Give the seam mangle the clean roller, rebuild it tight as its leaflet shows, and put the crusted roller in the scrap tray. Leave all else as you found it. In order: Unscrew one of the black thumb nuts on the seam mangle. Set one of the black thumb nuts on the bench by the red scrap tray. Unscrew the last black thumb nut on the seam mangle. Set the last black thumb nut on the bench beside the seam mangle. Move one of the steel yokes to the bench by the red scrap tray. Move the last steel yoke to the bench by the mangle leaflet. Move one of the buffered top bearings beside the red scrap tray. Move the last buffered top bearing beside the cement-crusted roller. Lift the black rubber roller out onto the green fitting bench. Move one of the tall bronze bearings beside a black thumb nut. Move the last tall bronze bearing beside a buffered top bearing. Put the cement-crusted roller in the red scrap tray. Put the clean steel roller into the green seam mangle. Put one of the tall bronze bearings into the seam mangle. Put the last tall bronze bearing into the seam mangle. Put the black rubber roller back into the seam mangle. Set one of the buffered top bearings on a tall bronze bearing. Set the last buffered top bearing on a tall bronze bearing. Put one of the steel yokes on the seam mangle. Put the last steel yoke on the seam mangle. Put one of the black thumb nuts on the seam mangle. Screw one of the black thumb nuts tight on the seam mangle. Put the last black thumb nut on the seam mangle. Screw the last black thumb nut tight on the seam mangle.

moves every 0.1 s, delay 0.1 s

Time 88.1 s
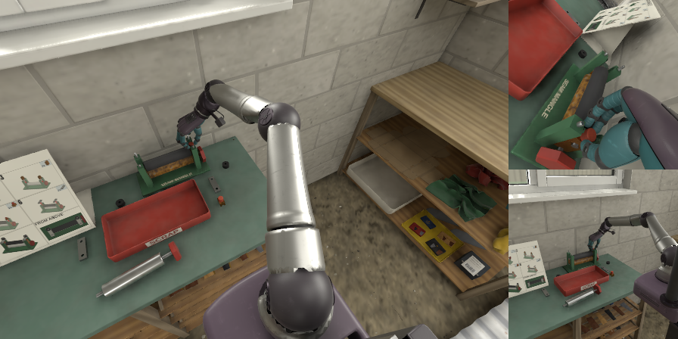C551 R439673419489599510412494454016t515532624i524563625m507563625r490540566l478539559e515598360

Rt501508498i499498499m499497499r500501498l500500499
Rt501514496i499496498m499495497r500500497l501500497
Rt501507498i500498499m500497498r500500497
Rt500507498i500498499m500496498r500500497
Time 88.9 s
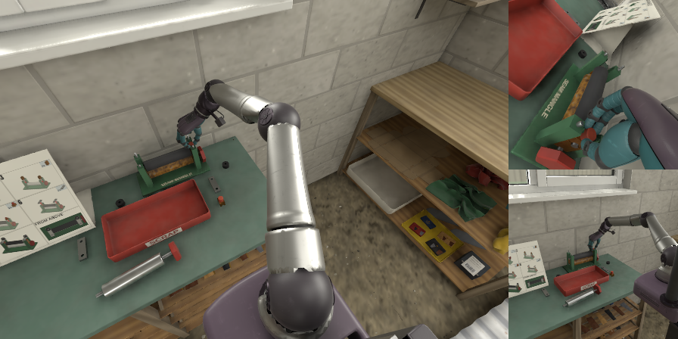C551 R439672419489599510412494454012t515534624i524561624m506561625r490540561l479539555e515598360

R501462499
R505461501500501500500t500510497i499496499m500494498r500501498l500501498
R510468503500503500500t500511496
R520490508500510500500t501513496i499495499m500493497
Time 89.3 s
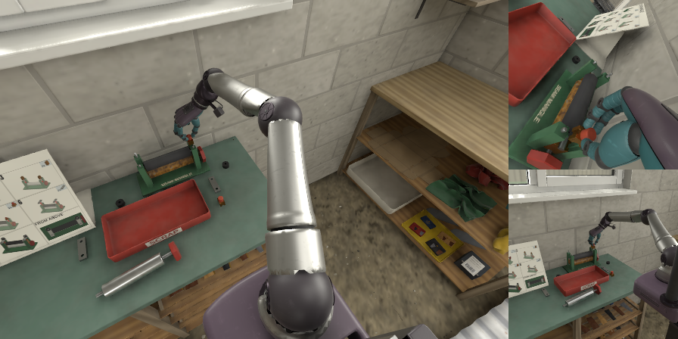C551 R439661419489599510411494454012t515534624i524561624m506561625r490540558l479540553e515593358

R528515512500518500500r499501499l500501499
R534538515500523500500i499494499m500492497
R536551516500524500500t500512496l500501499
R536557516500524500500r500501499
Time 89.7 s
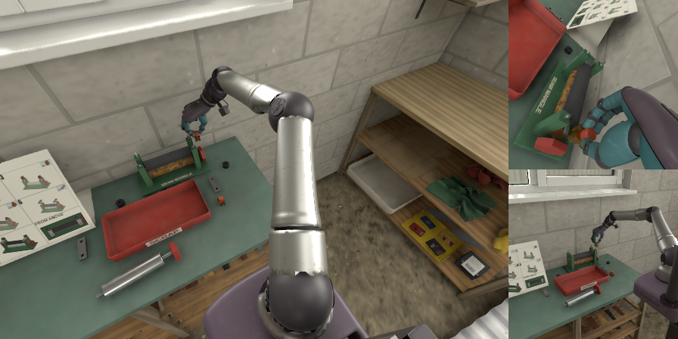C551 R447663423491599512405495469011t516535624i523560625m506561625r490541557l478541551e522589357

R535558515500523500500
R531553513501520500500
R525546510501516500500
R516538506501510500500
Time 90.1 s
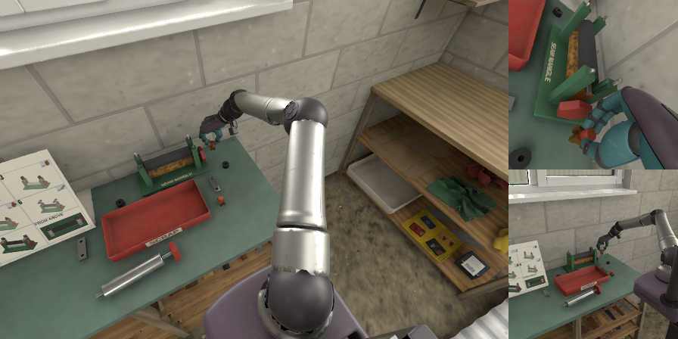C551 R459682429494599513400495495011t515535624i523560625m507561625r490542556l478542551e530594358

R509532502
R503524500
R502517499
R501509499
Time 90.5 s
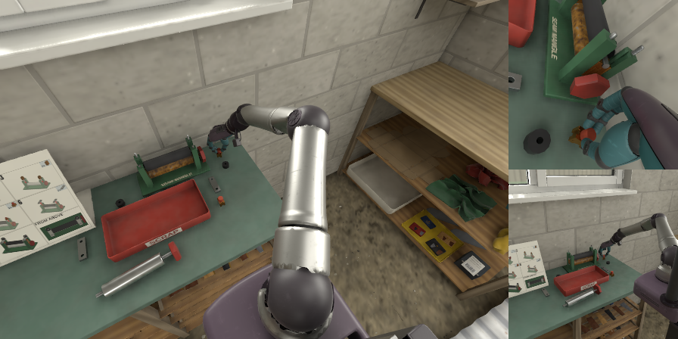C551 R463694431495599514400495504011t515535624i523560625m507561625r490542556l478542551e532600360

R500504499
hold
hold
hold
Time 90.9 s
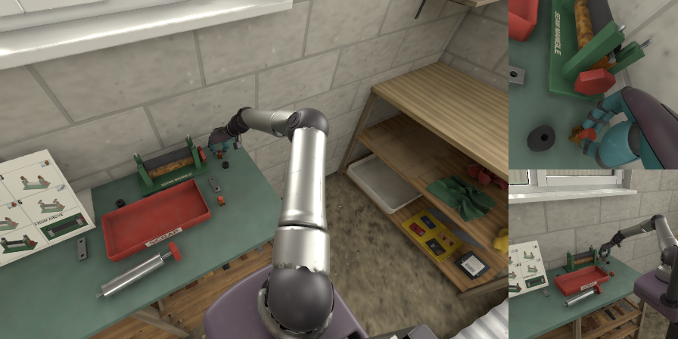C551 R463697431495599515400495504011t515535624i523560625m507561625r490542556l478542551e532602360

Rt500506498i500497499m500496499
Rt500501500i500501500m500500501
Rt500498500i500502500m500502500
R500498499500499500500t500496500i500505500m500504499
